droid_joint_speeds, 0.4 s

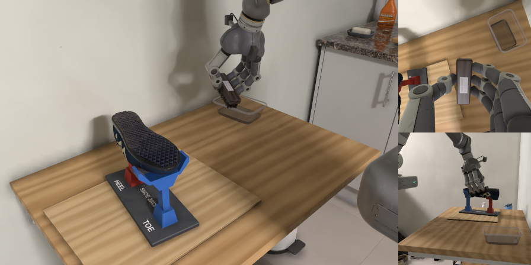R joints -12 22 -15 114 13 29 80, 646 0 229, 37 4 -93, -24 -96 -14, 28, tips 0 -28 176, 30 23 178, 0 23 177, -30 24 177. Torso joints 782. Base. Camera -43 613 588, 70 -52 -49, -60 -80 -1

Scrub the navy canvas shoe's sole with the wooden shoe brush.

[0.82, 0.28, 0.48, -0.28, 0.30, -0.11, -1.09, 0.91, 0.000, 0.000, 0.000, 0.000, 0.000, 0.000, 0.000, 0.000, 0.000, 0.000, 0.000, 0.000, 0.000, 0.000, 0.000, 0.000]
